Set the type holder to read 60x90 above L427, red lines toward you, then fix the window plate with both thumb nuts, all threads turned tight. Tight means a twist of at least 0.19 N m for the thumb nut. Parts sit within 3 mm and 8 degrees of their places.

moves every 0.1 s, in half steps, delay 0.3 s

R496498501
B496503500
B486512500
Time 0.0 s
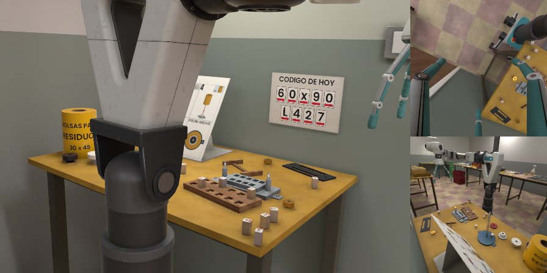C514 R602528430500600500426500567175t500404700i583548700m417548700e610469343

B475523501
B466531501
R485490506 B463533501
B466530501
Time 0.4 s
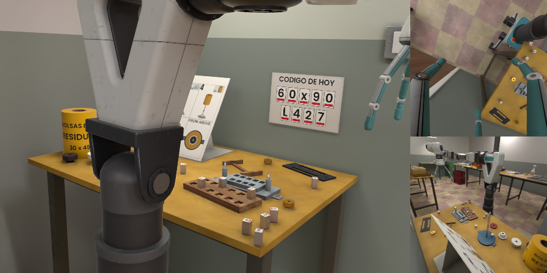C514 R599529428499600500426499567175t500404700i583548700m417548700e607469342

B475522501
B487510500
B498506500
B505513500
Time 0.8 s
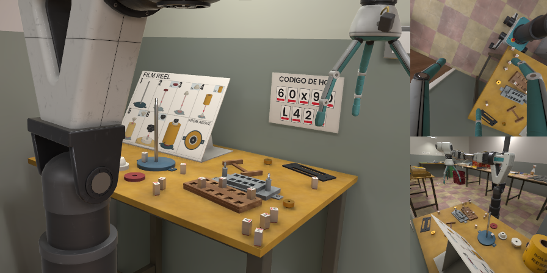C514 R575528428500600500425501567175t500404700i583548700m417548700e588469342

B509528500
R486494510 B512543500
B514554500
B515559500
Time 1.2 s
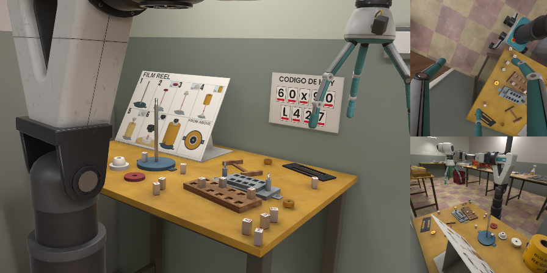C514 R575529429499600501426499567175t500404700i583548700m417548700e581469341

B516559500
B515554500
B513546499
B510536500
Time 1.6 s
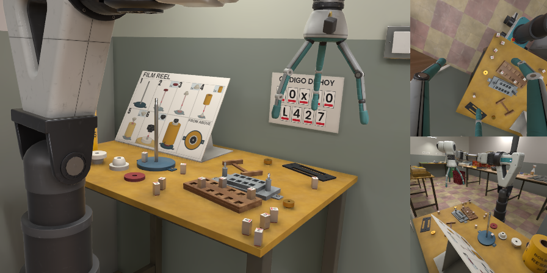C514 R559528451500600500425500567175t500404700i583548700m417548700e570468363

B507524500
B503511500
hold
hold
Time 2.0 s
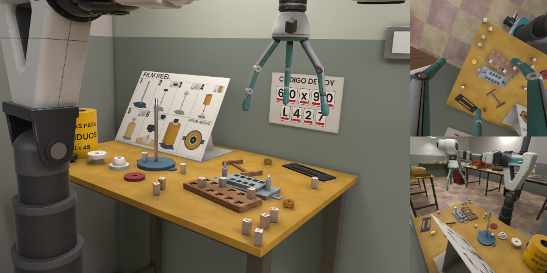C514 R547528468500600499426500567175t500404700i583548700m417548700e557469379

hold
hold
hold
hold
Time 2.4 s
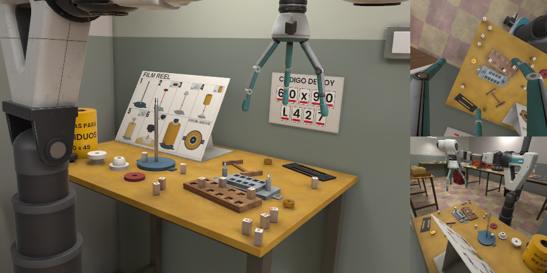C514 R548529468500600500426500567175t500404700i583548700m417548700e556469380

hold
hold
hold
hold
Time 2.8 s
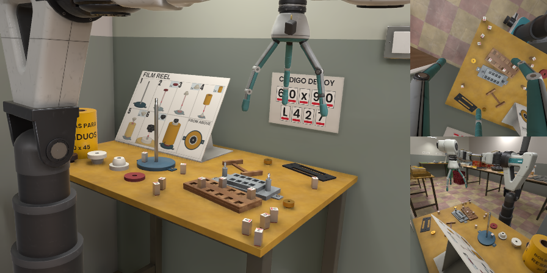C514 R548528469500600500426500567175t500404700i583548700m417548700e556469381

R493494489500492500500t500504500i496498500m504498500
R488490476500482500500t500510500i491495500m508495500
R478490452500464500500t500512500i490494500m510494500
R470492429500448500500t500511500i491495500m510495500
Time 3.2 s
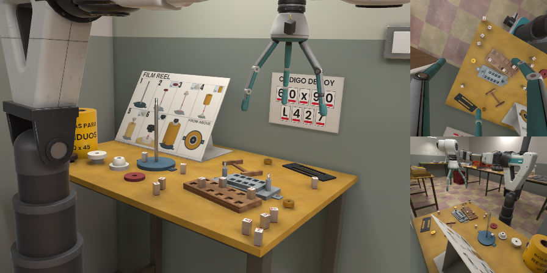C514 R548528469500600500426500567175t500404700i583548700m417548700e556469382

R459496403500428500500t500511500i491495500m510495500
R453498386500414500500t500511500i491495500m509495500
R453498384500412500500t500511500i491495500m509494500
R455498392500418500500t500511500i491494500m509494500
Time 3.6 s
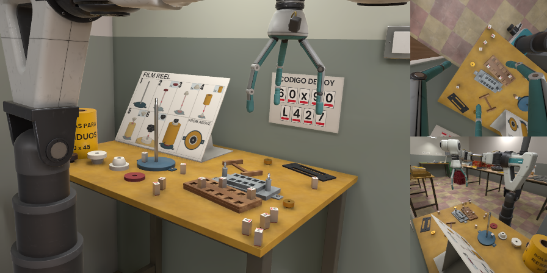C514 R545527460500600500413500550148t500420700i570540700m430540700e554469375

R462498415500434500500t500511500i491494500m509494500
R472498437498452500500t500511500i490494500m510495500
R480504462498470500500t500511500i490495500m510495500
R488512478498482500500t500511500i490495500m510494500
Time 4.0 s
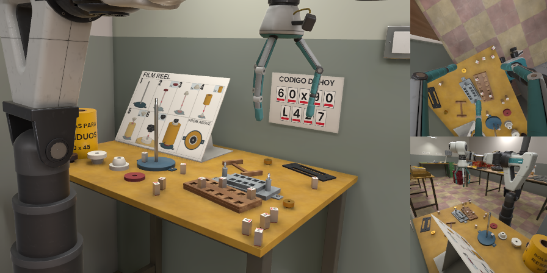C514 R538527442500600501400500504119t500435700i558533700m443533700e546470357

R493526489t500512500i490494500m510494500
R495540495t500512500i490494500m510494500
R496560499t500512500i490494500m510494500
R496576501t500512500i489494500m511494500
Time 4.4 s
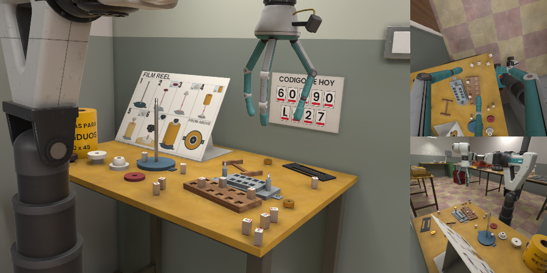C514 R535529435500600500401500486089t500450700i545526700m456526700e540470349

R496590501t500512500i489494500m511494500
R498598499t500506500i490494500m509495500
R498604499t500504500i495497500
R498606499t500504499i497498499m504498499
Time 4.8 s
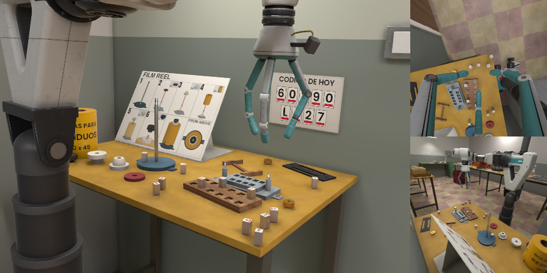C514 R535539435500600500401500485057t500467700i531518700m469518700e539470347

R496604501t500501500i499500500m501499500
R496600501
R496590501
R496576499
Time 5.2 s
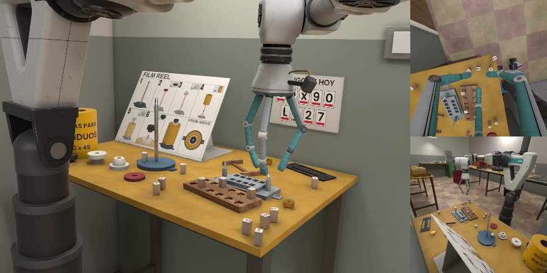C514 R535556435500600500401500486041t500474699i524514699m477514699e539472347

R498556499
R496538499
R496520501
hold
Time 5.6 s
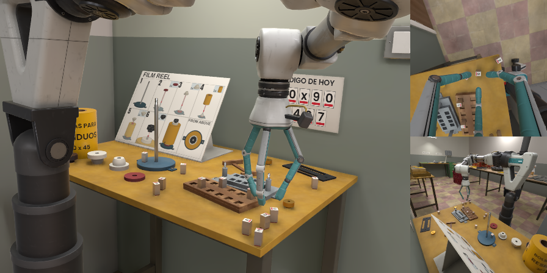C514 R535571435500600500401499486042t500473700i524514700m476513700e541474350

hold
R498498500
hold
hold
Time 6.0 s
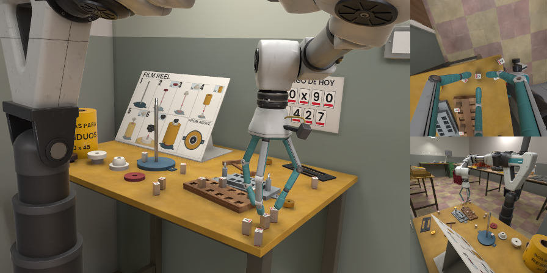C514 R535575435500600500401500486042t500473700i524514700m476513700e542475351

hold
hold
R494496501
hold
hold
R496496501
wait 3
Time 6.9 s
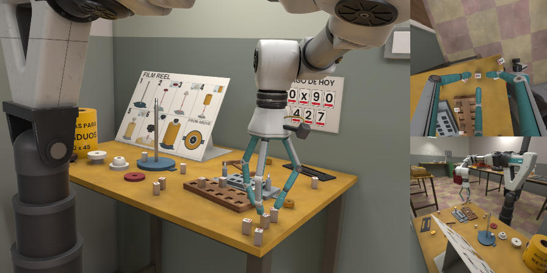C514 R534575435500600500401500486042t500473700i524514700m476513700e542475351

R500508498t500505500i496497500m504498500
R501520498t500511500i491494500m509495500
R501526498t500513500i489493500m511494500
R500526500t500503499i496498499m504498499
R498518500t500504499i495498499m505497499
R496512501t500501500i499500500m501500500
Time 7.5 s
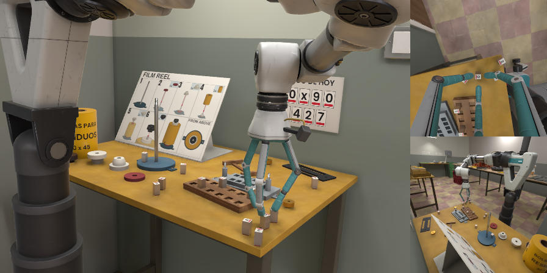C514 R535577435500600500401500486026t500481700i517510700m483510700e542476351

Rt500504499i496498499m504498499
Rt500503499i497497499
hold
Ri497496499
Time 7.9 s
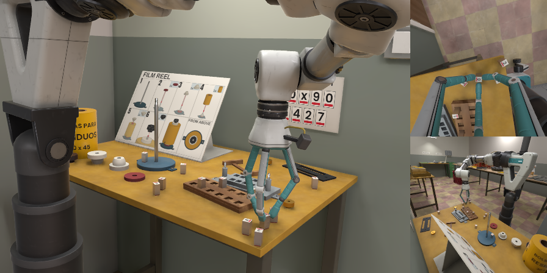C514 R535580435500600500401500486017t500485699i513508700m488507699e542477352

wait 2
R498492500
R498482500
R498462500
R496444501500498498500
R497428505500492498500
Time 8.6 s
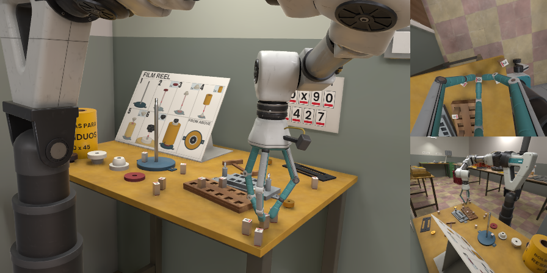C514 R535580435500600500401500486014t500486699i512508699m490506698e542477352

R494424510500482500500
R496432526500462500500
R494446541500438500500
R492466560500412500500e534502547
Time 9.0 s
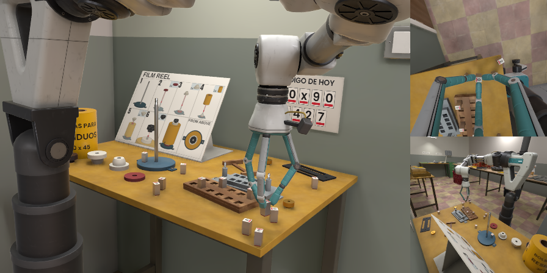C514 R535571435500600500401500483014t500486699i512508699m490506698e541475350

R491482572500390500500
R489492581500374500500
R490496585500366500500
R489498589500362500500
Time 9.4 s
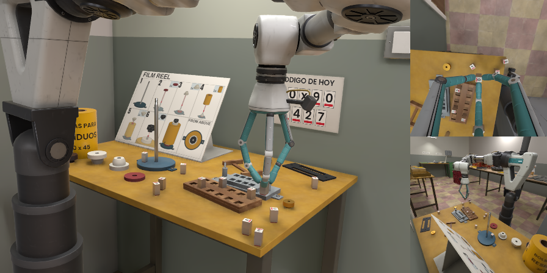C514 R534563442500600500414500449014t500486699i512508699m490506698e544475354

R489496589502362500500
R489496589502360500500e530506589
R489496589502360500500e527502584
R489498589502360500500e524500587
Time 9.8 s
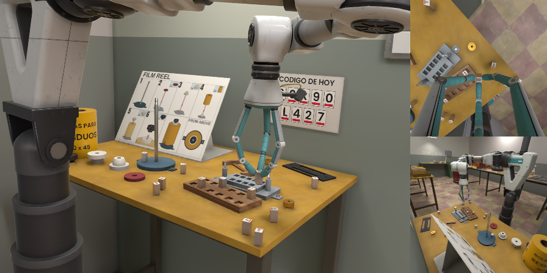C514 R533563456500600500472500404014t500486699i512508699m490506698e551477369

R489498589502362500500e519500586
R489498589502362500500
R489496589504362499500
R489498587502360500500
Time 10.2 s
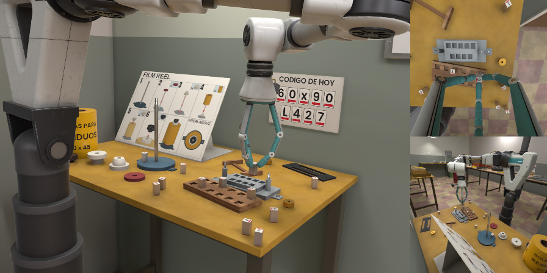C514 R532563471499600500548500412014t500486699i512508699m490506698e557478385

R489498587504364499500
R491500579501374498500
R491504570501390498500
R492516551501416498500e498502550
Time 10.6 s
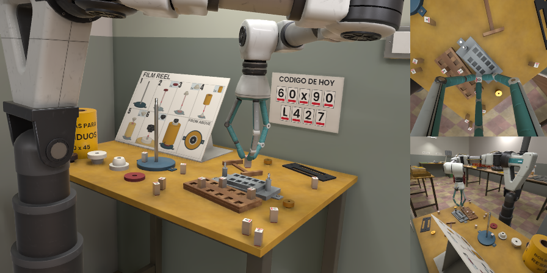C514 R531563485499600500596501471014t500486699i512508699m490506698e559478400

R493530537502440500500
R497542519502464500500
R496548509
R499542502
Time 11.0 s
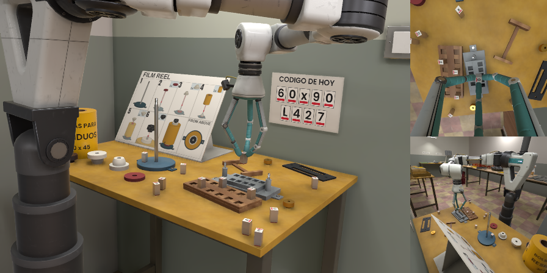C514 R530564496499600500596500529014t500486699i512508699m490506698e559479412

R496530499
R496516501
hold
hold
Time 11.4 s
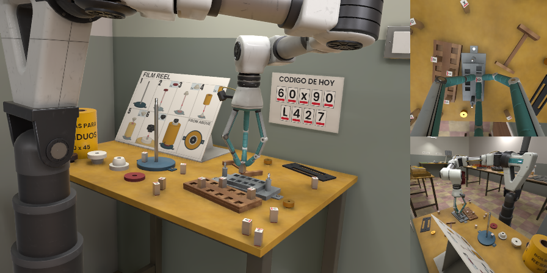C514 R530572498499600501592500540014t500486699i512508699m490506698e558482415

hold
R498498499
hold
hold
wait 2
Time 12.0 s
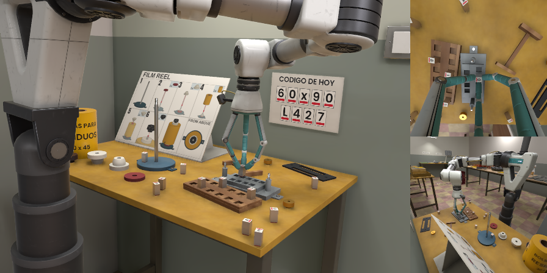C514 R529574498499600501592500540014t500486699i512508699m490506698e558483415

R498498499
hold
R498498499498500500500
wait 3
R498496500501500498500
R500496500501500496500
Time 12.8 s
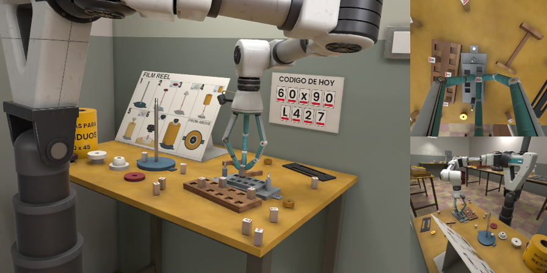C514 R529574498499600500592501540014t500486699i512508699m490506698e558483415

R500498500
R498502500
R496506501500500498500
R496508501
R498510500
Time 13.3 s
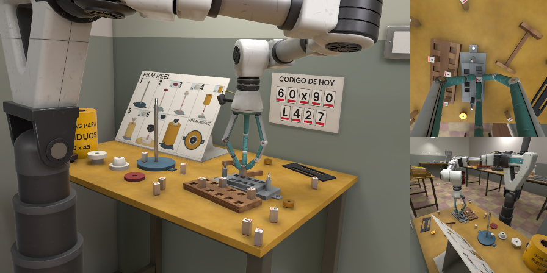C514 R530574498500600501592499540014t500486699i512508699m490506698e558483415

R498510499
R498510499
hold
R498502500
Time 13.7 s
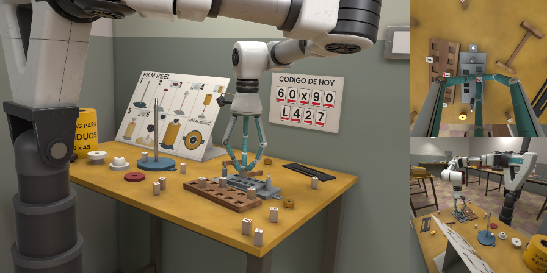C514 R530575498501600500592499540014t500486699i512508699m490506698e558483416

hold
hold
hold
Rt500501500i499498499
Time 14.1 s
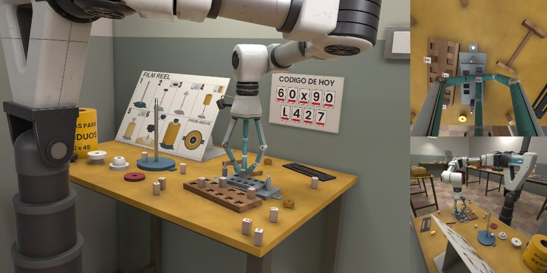C514 R530577498501600500592499540014t500486699i512508699m490506698e558484416

Rt500499500i500500501
R496490501i501501500m499501500
R496482501t500499500i501501500m498501500
R496464499500502500500t500498500i502501499m497502500
R495450497500506500500t500496500i503501500m496502500
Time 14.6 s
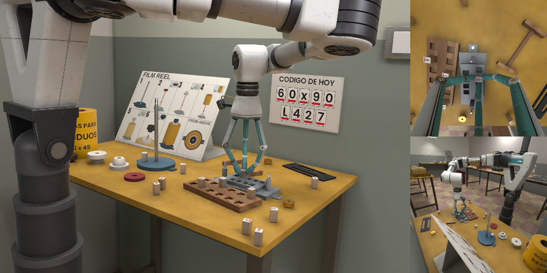C514 R530577498501600501592499540015t500485699i513509700m490506698e558484416

R486444495500518500500t500491500i508504500m491505501
R475448492500536500500t500491500i508504500m490505501
R459462485500560500500i506503500
R444476481500584500500m496502500
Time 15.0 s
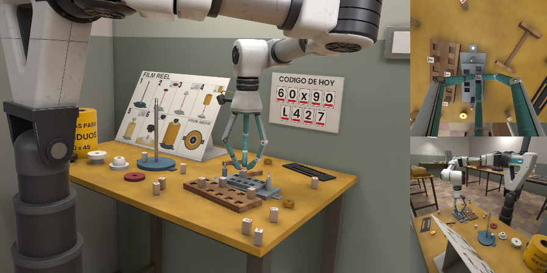C514 R530572498501600501592499539021t500482699i515510699m487508698e558482416

R430488474500606502500i501500500e500504498
R421494470500622502500e499508502
R416496469500630502500e498510507
R414498468500634502500
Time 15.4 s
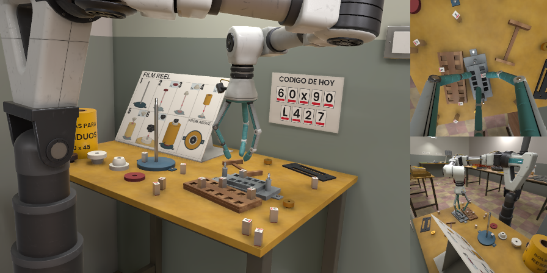C514 R525566496501600501599499511040t500473699i523514699m477513699e559480415

R414498468500636500500
R414498468500636500500
R414498468500638500500
R414498468500638502500
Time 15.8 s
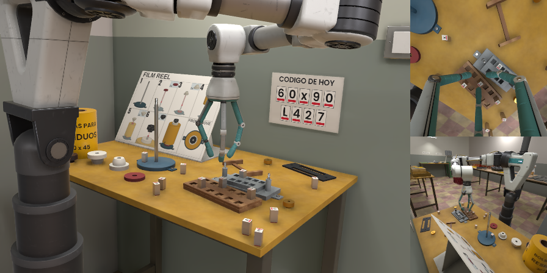C514 R512565491501600501583500445041t500473699i523514699m476513699e558482417

R414498468500636502500e492526525
R414498468500636502500
R414498468498636500500
R414498470498634500500
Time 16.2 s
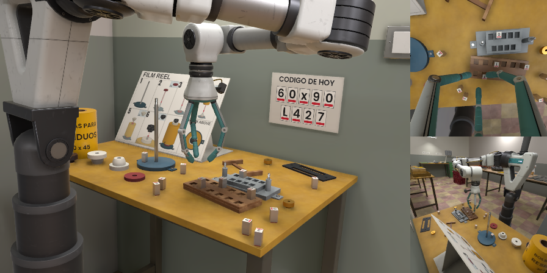C514 R498565486501600500522500402041t500473699i523514699m476513699e557486421

R423500472500622500500
R432504474500606500500
R448514480500580500500
R464526486500558500500e489532507
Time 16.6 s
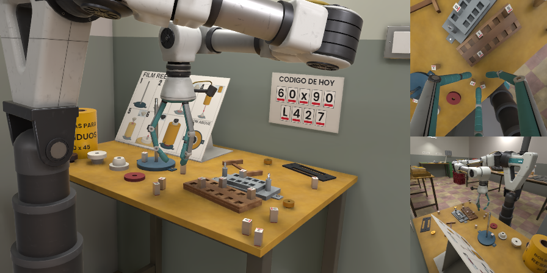C514 R484565481500600500448500414041t500473699i523514699m476513699e555492428

R478538493500534500500e493526498
R488544495
R494538500
R496528499
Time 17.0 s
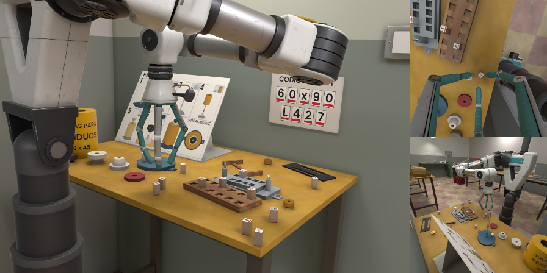C514 R475567477500600500413500450041t500473699i523514699m476513699e551499433

R498516500
hold
hold
hold
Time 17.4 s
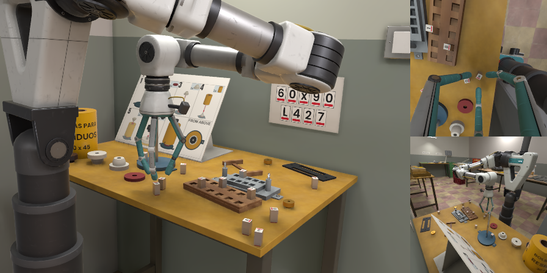C514 R474574477500600500410500457041t500473699i523514699m476513699e550502432

hold
R496510499t500505500i495497500m504498500
R496522499t500511500i491494500m509495500
R496530499t500511500i490494500m510495500
R496528501t500501500i499500500m505497500
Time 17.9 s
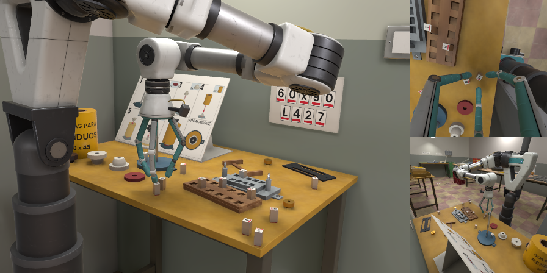C514 R474575477500600500410500457041t500473699i523514699m476513699e550503432

R496520501t500502499i496498499m503498499
R496512501t500502500i498499500m501499500
Rt500504500i496497500m503498500
Rt500503501i501501500m499501501
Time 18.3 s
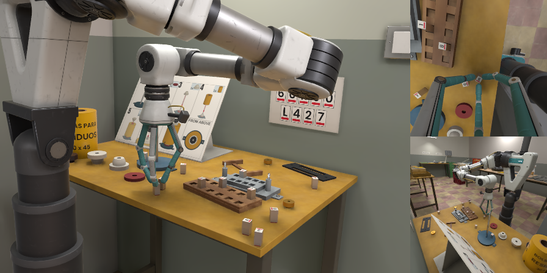C514 R474579476500600500410500457020t500484699i514508700m486508699e550505431

Rt500501500i497498499m502499500
Rm502499499
Rt500501499i494497499m505498499
Ri495498499
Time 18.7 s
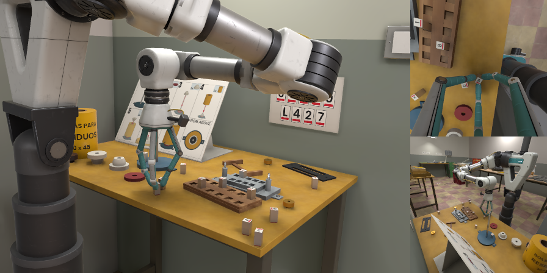C514 R474581477500600500410500457017t500487699i513507700m486507699e549506431

R498496500
R498488500
R498474500
R498458499
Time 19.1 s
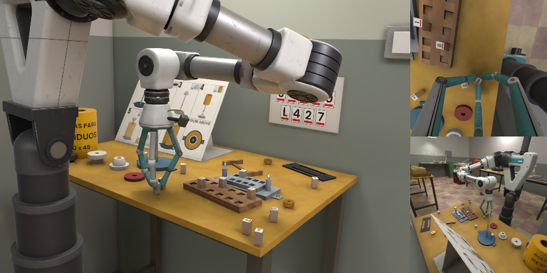C514 R474581477500600500410500457015t500487699i512506699m487507699e549506431

R500440500500498500500
R503428503500494500500
R515426509500480500500
R533434517500460500500
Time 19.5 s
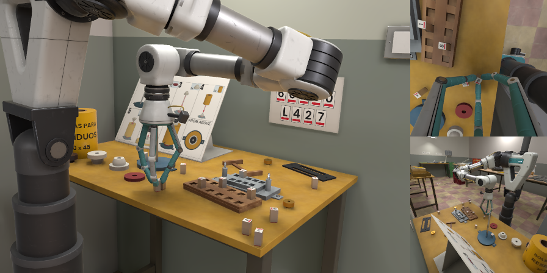C514 R474578477500600500410500457015t500487699i512506699m487507700e550505432

R554452528500436500500e527440467
R578470539500412500500e527440452
R596484546500392500500
R608492552500378500500
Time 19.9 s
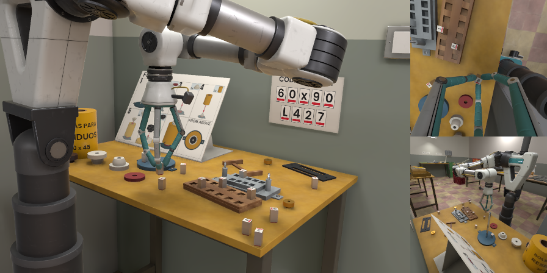C514 R476566478500600500415500448015t500487699i512506699m487507700e552498432

R615496556500370500500
R617498558501366498500
R617498558501366498500
R615498556501368498500
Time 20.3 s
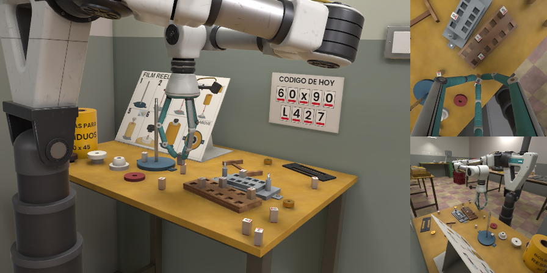C514 R491563485499600500454500411015t500487699i512506699m487507700e556489425

R606500552502376500500e506476482
R594504545502392500500
R573514536502414500500
R551526524501438498500
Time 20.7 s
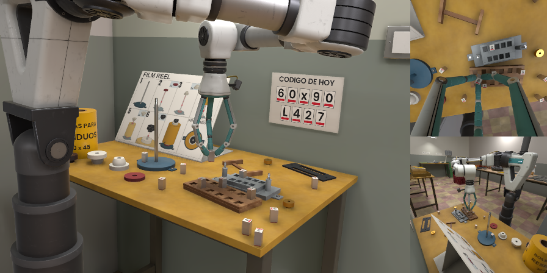C514 R510563494500600500526500404015t500487699i512506699m487507700e557485420

R529538516501462498500
R512546507
R502544501
R498534500
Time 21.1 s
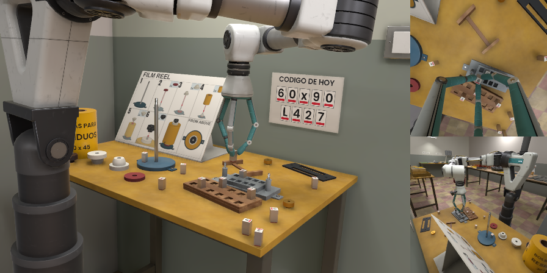C514 R524565501499600500571500430015t500487699i512506699m487507700e558483419

R498522500
hold
hold
hold
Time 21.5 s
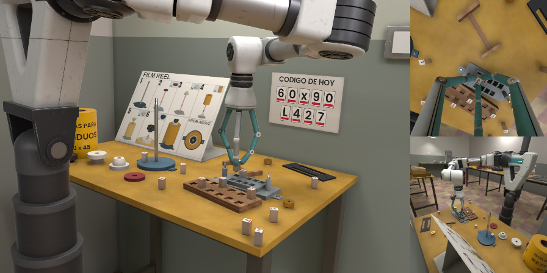C514 R526572502500600500577500436015t500487699i512506699m487507700e557486420

hold
R496500499498500499500
R496500499495502497500
R496502499
R498504499
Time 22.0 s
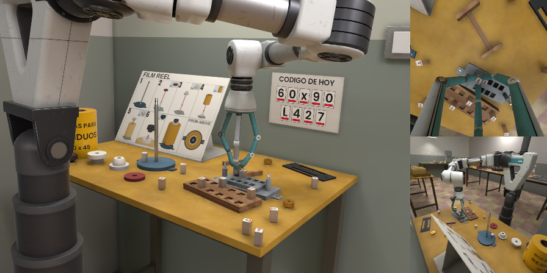C514 R526574502500600501577500436015t500487699i512506699m487507700e557487420

R498506499
R498508499
R496510501
R496510501
